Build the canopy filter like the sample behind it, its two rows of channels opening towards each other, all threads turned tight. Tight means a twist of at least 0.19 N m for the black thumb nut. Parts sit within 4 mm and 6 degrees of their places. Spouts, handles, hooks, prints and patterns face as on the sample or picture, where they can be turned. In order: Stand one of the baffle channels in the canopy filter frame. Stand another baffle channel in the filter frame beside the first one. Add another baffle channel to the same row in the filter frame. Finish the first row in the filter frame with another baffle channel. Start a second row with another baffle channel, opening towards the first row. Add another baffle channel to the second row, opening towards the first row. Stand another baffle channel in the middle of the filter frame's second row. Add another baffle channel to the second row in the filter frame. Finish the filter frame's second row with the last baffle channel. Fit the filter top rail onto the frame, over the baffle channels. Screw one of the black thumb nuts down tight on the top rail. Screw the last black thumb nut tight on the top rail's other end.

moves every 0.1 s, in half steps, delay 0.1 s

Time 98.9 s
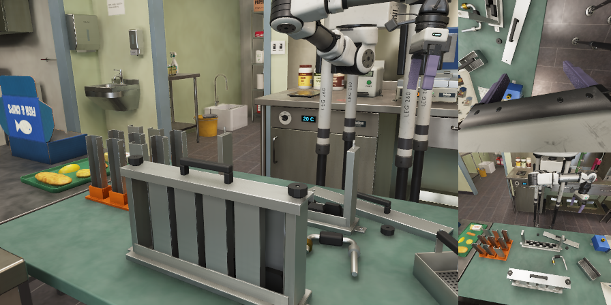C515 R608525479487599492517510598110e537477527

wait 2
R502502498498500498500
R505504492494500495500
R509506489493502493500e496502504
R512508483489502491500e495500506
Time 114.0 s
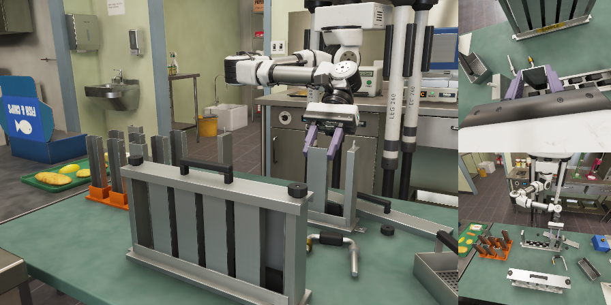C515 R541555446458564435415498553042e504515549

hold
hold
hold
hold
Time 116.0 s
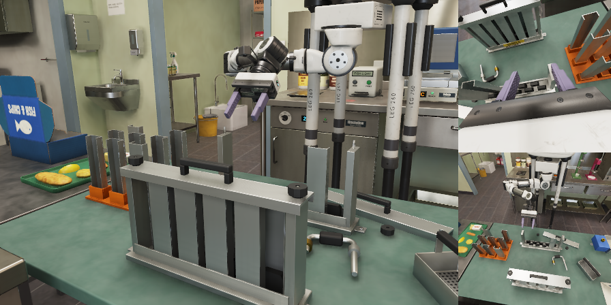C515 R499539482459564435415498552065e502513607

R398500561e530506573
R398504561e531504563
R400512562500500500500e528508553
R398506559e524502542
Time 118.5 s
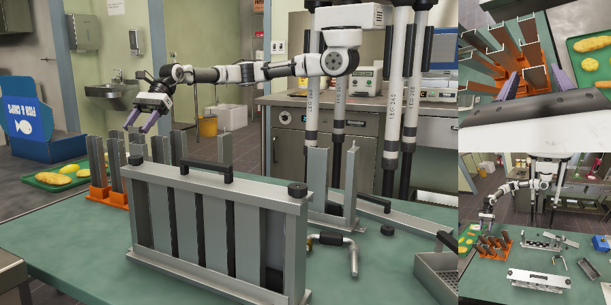C515 R425554522458563435415498552065e511524625

hold
R500500500500500500460
R500500500500500500460
R500500500500500500460
hold
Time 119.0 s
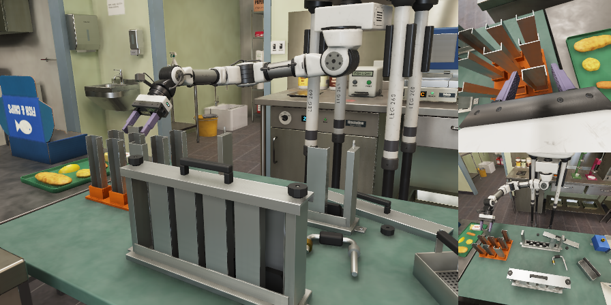C515 R425556521458563435415497553065e511524624

R500500500500500500460
R500500500500500500490
R500496500500500500490
R500480500500500500490
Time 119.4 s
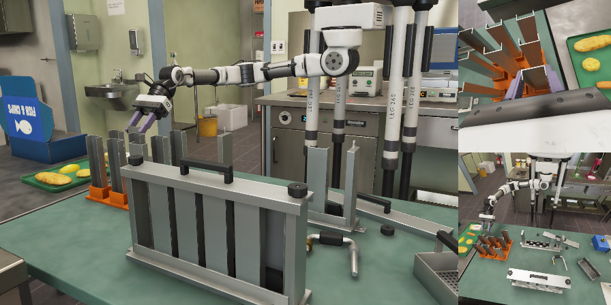C515 R425556521458563435415497553042e511524624

R498462500
R498452500
R500450498
R509452487
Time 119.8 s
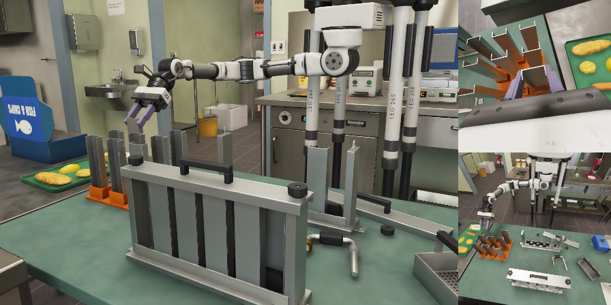C515 R424548521458563435415497553042e511521624

R521454470
R539464447
R557474427
R571484418
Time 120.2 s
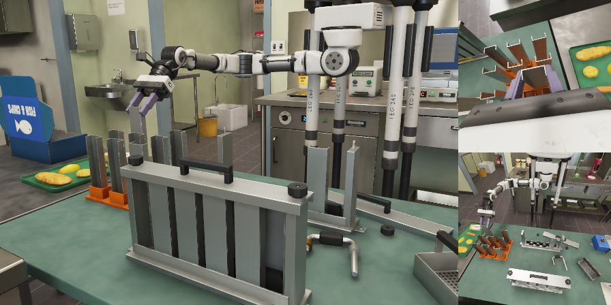C515 R430540513458563435415498553042e509515623

R581492419
R589496425
R594498432
R600498436
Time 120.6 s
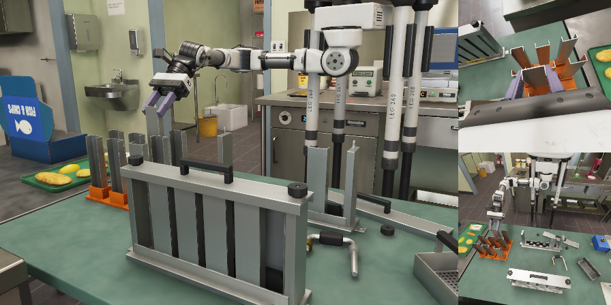C515 R446538497457563435415497553042e507510618

R600500436
R598500434
R594500432
R592500430
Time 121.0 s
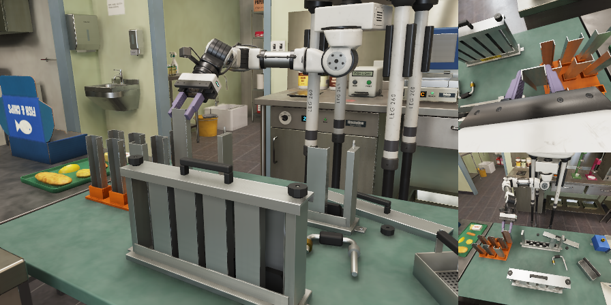C515 R466539484458563435415497553042e504509612

R593500428
R595500428e482492428
R596498432
R601498443
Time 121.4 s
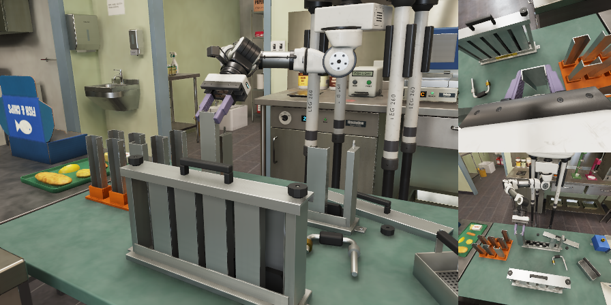C515 R484539469458563435415497553042e500508599

R605498451
R610502461498498500500
R613506468
R611514471e500500426
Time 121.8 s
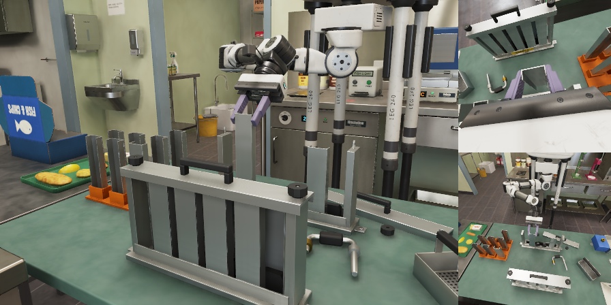C515 R505539460458562434415498552042e498508584

R607522473e505500418
R588526476e509502424
R566526482
R533512489
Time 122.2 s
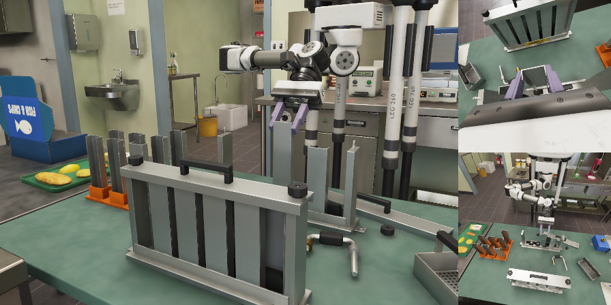C515 R525543454458562434415498552042e499508568

R512504497
hold
hold
hold
R504516502
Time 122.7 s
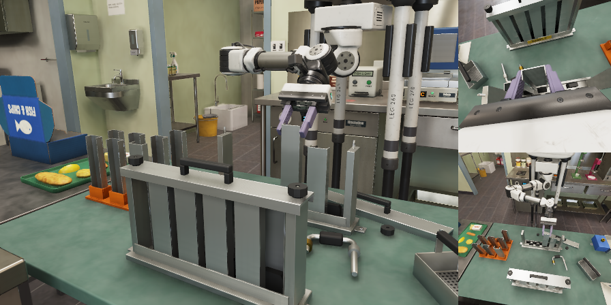C515 R528544453458562434415498552042e500509564

R505532506502502498500
R505542506
R502540502
R500540500
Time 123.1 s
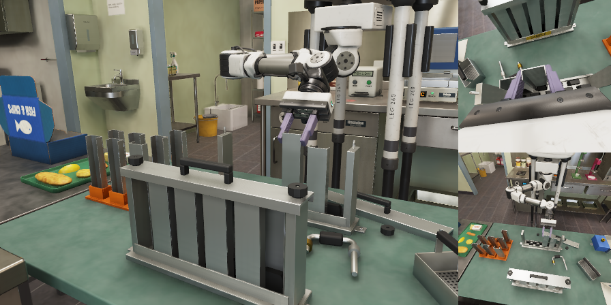C515 R529550454458563435415498553042e500512564

R500532500
R500518500
hold
hold
